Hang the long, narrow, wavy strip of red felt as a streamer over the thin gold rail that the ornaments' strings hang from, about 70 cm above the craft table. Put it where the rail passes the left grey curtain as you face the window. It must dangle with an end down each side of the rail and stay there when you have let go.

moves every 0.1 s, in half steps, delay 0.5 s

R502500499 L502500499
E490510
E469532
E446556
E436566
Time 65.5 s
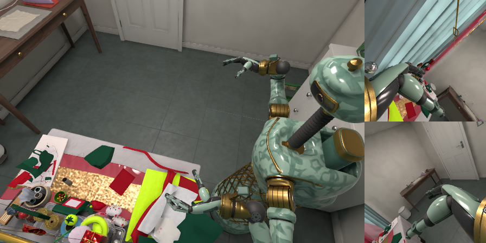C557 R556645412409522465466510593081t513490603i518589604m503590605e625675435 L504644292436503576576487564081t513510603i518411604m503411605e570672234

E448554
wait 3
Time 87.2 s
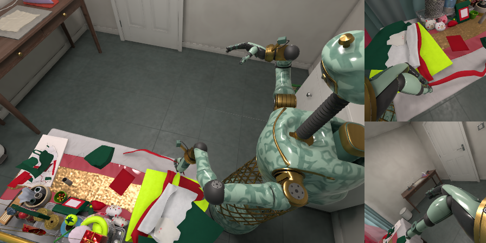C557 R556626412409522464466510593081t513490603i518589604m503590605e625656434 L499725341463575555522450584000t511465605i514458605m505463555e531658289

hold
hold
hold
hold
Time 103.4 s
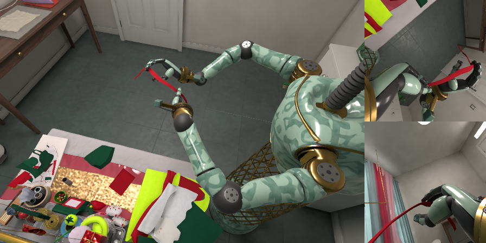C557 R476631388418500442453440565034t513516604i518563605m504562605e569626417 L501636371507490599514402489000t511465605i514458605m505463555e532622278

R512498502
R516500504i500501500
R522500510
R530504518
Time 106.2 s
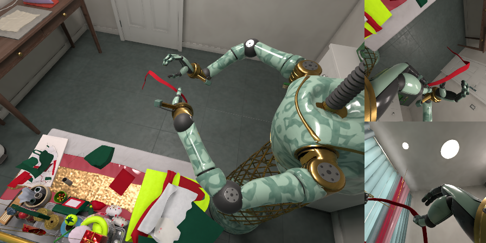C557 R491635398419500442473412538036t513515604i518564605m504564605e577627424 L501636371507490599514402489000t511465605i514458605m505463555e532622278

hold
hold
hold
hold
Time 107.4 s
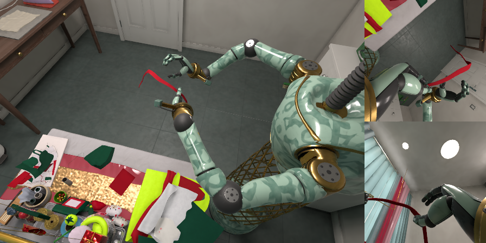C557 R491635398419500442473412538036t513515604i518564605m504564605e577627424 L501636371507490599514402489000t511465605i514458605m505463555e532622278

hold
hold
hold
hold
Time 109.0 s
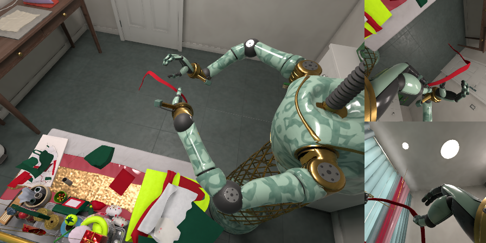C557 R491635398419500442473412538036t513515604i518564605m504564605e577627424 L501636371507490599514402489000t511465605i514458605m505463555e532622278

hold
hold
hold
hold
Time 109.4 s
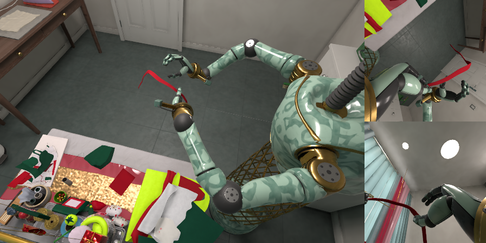C557 R491635398419500442473412538036t513515604i518564605m504564605e577627424 L501636371507490599514402489000t511465605i514458605m505463555e532622278

hold
hold
hold
hold
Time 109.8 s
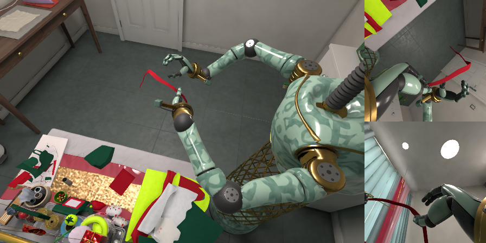C557 R491635398419500442473412538036t513515604i518564605m504564605e577627424 L501636371507490599514402489000t511465605i514458605m505463555e532622278

hold
hold
hold
hold
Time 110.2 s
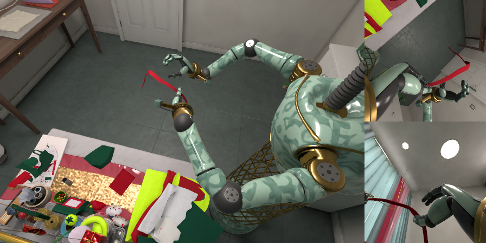C557 R491635398419500442473412538036t513515604i518564605m504564605e577627424 L501636371507490599514402489000t511465605i514458605m505463555e532622278

hold
hold
hold
hold
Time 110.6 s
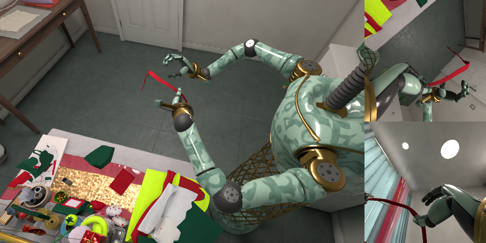C557 R491635398419500442473412538036t513515604i518564605m504564605e577627424 L501636371507490599514402489000t511465605i514458605m505463555e532622278

hold
hold
hold
hold
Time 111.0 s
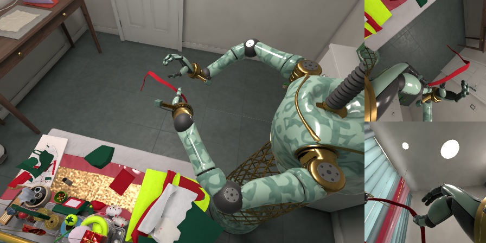C557 R491635398419500442473412538036t513515604i518564605m504564605e577627424 L501636371507490599514402489000t511465605i514458605m505463555e532622278

hold
hold
hold
hold
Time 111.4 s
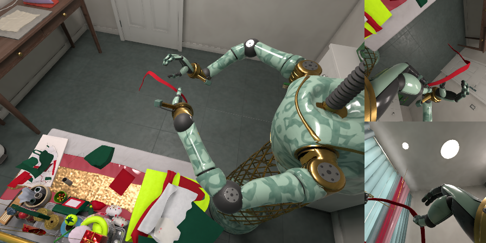C557 R491635398419500442473412538036t513515604i518564605m504564605e577627424 L501636371507490599514402489000t511465605i514458605m505463555e532622278

hold
hold
hold
hold
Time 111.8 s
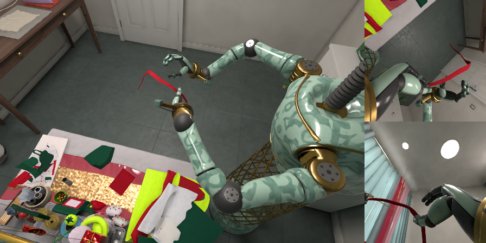C557 R491635398419500442473412538036t513515604i518564605m504564605e577627424 L501636371507490599514402489000t511465605i514458605m505463555e532622278

hold
hold
hold
hold
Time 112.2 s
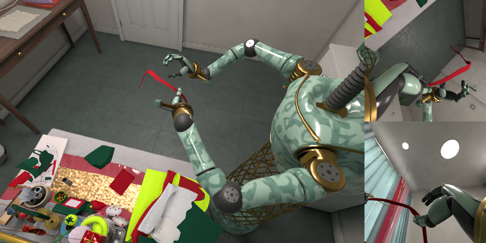C557 R491635398419500442473412538036t513515604i518564605m504564605e577627424 L501636371507490599514402489000t511465605i514458605m505463555e532622278

hold
hold
hold
hold
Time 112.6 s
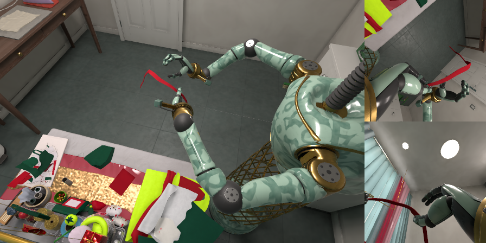C557 R491635398419500442473412538036t513515604i518564605m504564605e577627424 L501636371507490599514402489000t511465605i514458605m505463555e532622278

hold
hold
hold
hold
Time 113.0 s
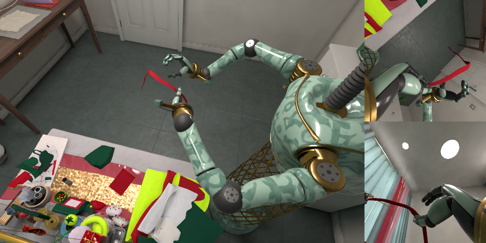C557 R491635398419500442473412538036t513515604i518564605m504564605e577627424 L501636371507490599514402489000t511465605i514458605m505463555e532622278

hold
hold
hold
hold
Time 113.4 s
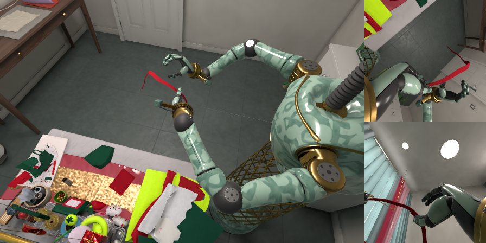C557 R491635398419500442473412538036t513515604i518564605m504564605e577627424 L501636371507490599514402489000t511465605i514458605m505463555e532622278

hold
hold
hold
hold
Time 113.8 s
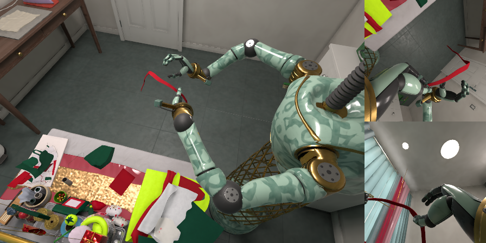C557 R491635398419500442473412538036t513515604i518564605m504564605e577627424 L501636371507490599514402489000t511465605i514458605m505463555e532622278

hold
hold
hold
hold
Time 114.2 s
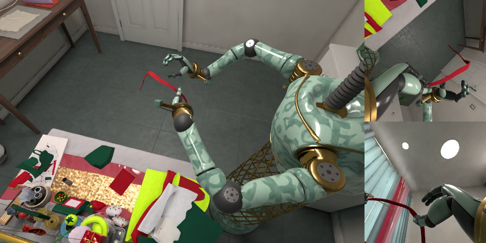C557 R491635398419500442473412538036t513515604i518564605m504564605e577627424 L501636371507490599514402489000t511465605i514458605m505463555e532622278

hold
hold
hold
hold
hold
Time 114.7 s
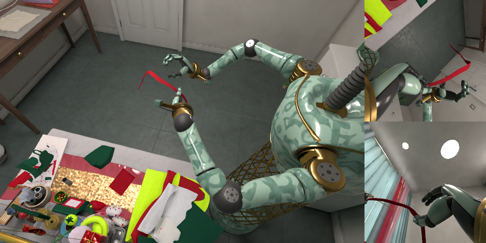C557 R491635398419500442473412538036t513515604i518564605m504564605e577627424 L501636371507490599514402489000t511465605i514458605m505463555e532622278

hold
hold
hold
hold
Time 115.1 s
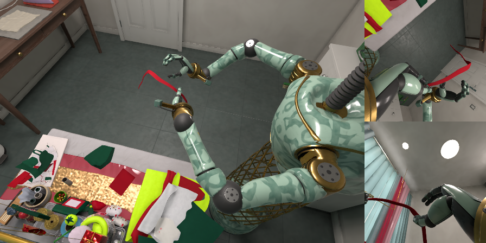C557 R491635398419500442473412538036t513515604i518564605m504564605e577627424 L501636371507490599514402489000t511465605i514458605m505463555e532622278

hold
hold
hold
hold
hold
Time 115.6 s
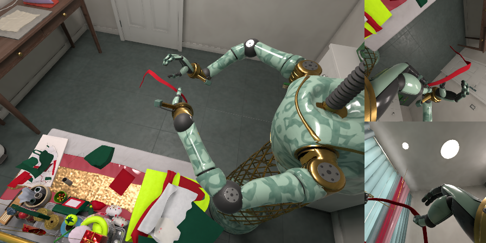C557 R491635398419500442473412538036t513515604i518564605m504564605e577627424 L501636371507490599514402489000t511465605i514458605m505463555e532622278

hold
hold
hold
hold
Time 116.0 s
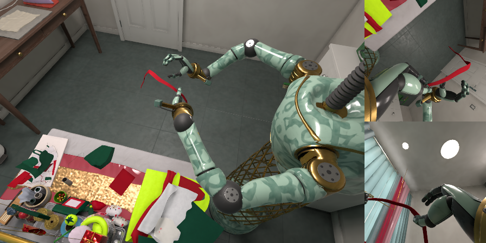C557 R491635398419500442473412538036t513515604i518564605m504564605e577627424 L501636371507490599514402489000t511465605i514458605m505463555e532622278

hold
hold
hold
hold
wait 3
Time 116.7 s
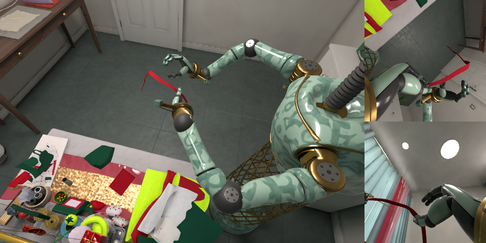C557 R491635398419500442473412538036t513515604i518564605m504564605e577627424 L501636371507490599514402489000t511465605i514458605m505463555e532622278

hold
hold
hold
hold
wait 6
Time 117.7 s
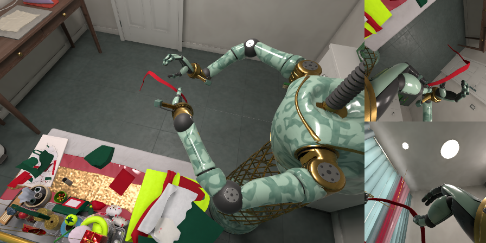C557 R491635398419500442473412538036t513515604i518564605m504564605e577627424 L501636371507490599514402489000t511465605i514458605m505463555e532622278

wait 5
L502492490500496502500
L498482480502494506500
L492468468506490510500
L486452456508484514500
L482440444508478518500
L480432436510476520500
L480428434512476522500
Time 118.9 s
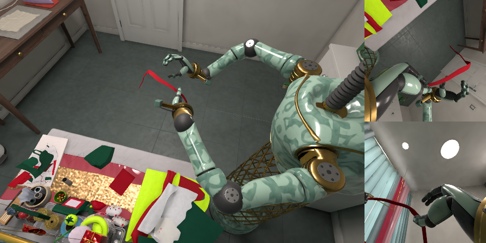C557 R491635398419500442473412538036t513515604i518564605m504564605e577627424 L501635371506490599514402489000t511465605i514458605m505463555e532621277

L478428436512476522500
R502500498 L478430438510476522500
L478430438510476522500e518494472
L480430438510474520500
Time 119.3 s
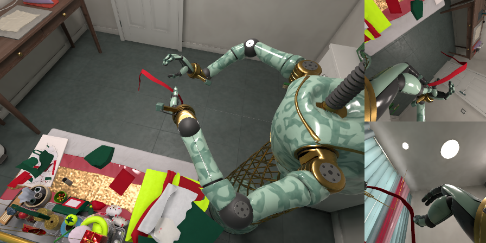C557 R491635398419500442473412538036t513515604i518564605m504564605e577627424 L497625362495485599526404487000t511465605i514458605m505463555e535617268

L484430438510474516500
L494428434508476512500
L502428432504476510500
L506428432502474506500
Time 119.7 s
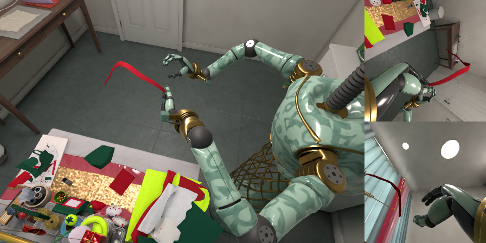C557 R491635398419500442473412538036t513515604i518564605m504564605e576627424 L491608347480475595545412486000t510465605i514458605m505463555e541611258

L510426430500474504500
L512426430500474504500
L512428432500474502500
L510428430500474502500
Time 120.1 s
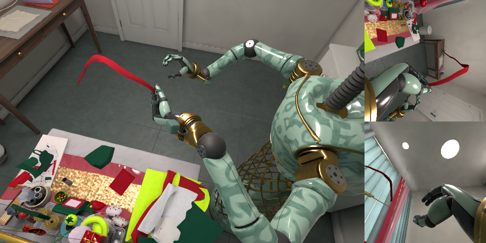C557 R491635398419500442473412538036t513515604i518564605m504564605e576627424 L487592332466466588558419491000t510465605i514458605m505463555e546609251

L510428432500474504500
L510436436502474502500
L510446442500472502500
L512464452500470500500
